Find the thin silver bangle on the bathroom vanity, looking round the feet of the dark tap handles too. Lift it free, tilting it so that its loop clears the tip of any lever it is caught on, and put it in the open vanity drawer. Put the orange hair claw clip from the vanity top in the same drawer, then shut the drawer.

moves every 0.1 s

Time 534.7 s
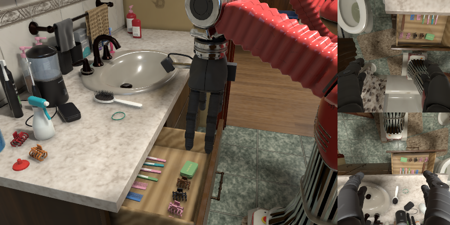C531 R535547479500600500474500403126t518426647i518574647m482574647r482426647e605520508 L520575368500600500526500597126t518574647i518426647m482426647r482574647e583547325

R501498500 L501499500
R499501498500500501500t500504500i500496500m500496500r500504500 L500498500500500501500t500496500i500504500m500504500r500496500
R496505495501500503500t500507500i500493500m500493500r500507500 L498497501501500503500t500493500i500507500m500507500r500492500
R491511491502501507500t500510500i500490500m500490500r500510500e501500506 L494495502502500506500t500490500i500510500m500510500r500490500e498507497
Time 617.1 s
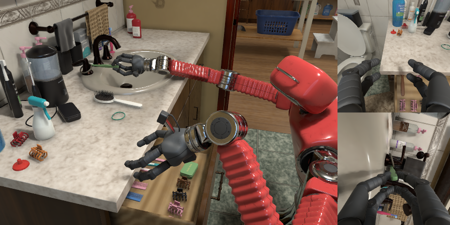C531 R435620566402505520491403479006t518489646i518511646m482505645r482496645e572639562 L483609380418553522526500597062t518539647i518461647m482461647r482539647e562636319

R499493499i502455463
R500493499i502455463
R499493499i502455463
R499494499i502455463
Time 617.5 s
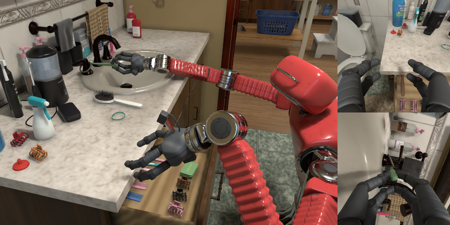C531 R435618566402505520491403479006t518489646i518511646m482505645r482496645e571638561 L483609380418553522526500597062t518539647i518461647m482461647r482539647e562636319

R499494499500500501500i502455463
R499493499i502455463
R499492499i502455463
R499492499i502454463
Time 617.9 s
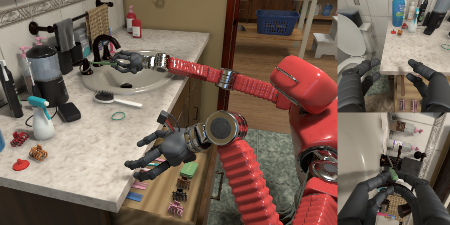C531 R434616565402504520492403479006t518489646i518511647m482505645r482496645e570637560 L483609380418553522526500597062t518539647i518461647m482461647r482539647e562636319

R499492499501500501500i502454463
R499493499i502454463
R499494499t499529484i502454463
R500495499i502454463
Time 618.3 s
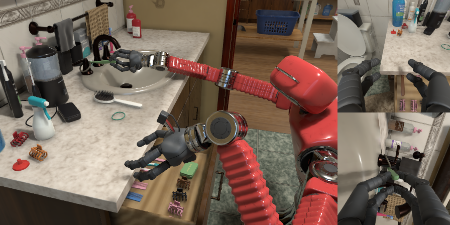C531 R433614565402504520492403478006t518489646i518511647m482505645r482496645e570635558 L483609380418553522526500597062t518539647i518461647m482461647r482539647e562636319

Ri502454463
Rt500530483i502455463
Rt501531482i502456464
Ri502456465
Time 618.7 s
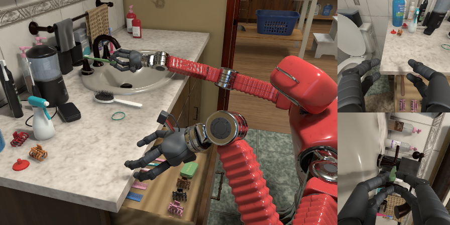C531 R433614565402503520493403478006t517488647i518510646m482505645r482496645e569635558 L483609380418553522526500597062t518539647i518461647m482461647r482539647e562636319

Ri502456465
Ri502456465
Ri502456465
Ri502456465
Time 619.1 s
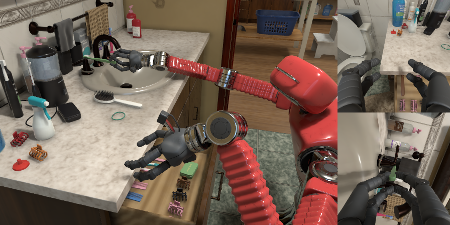C531 R433614565402503520493403478006t518488647i518510646m482505645r482496645e569635558 L483609380418553522526500597062t518539647i518461647m482461647r482539647e562636319

R502496501499500499500i502456465
R503494502499500497500i502456465
R505491504499500494500i502456466
R507491505500500492500i502456466
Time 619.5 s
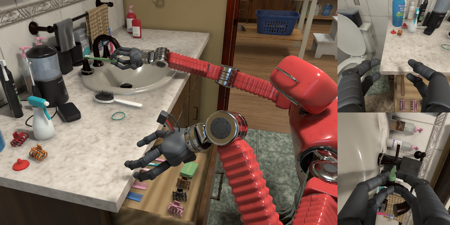C531 R434612566402510520486403480006t518488647i518510646m482505645r482496645e570632558 L483609380418553522526500597062t518539647i518461647m482461647r482539647e562636319

R507496506504500491500i502456466
R505502506508500491500i502456466
R504507506512499493500i502456466
R504510505515499494500i502456466
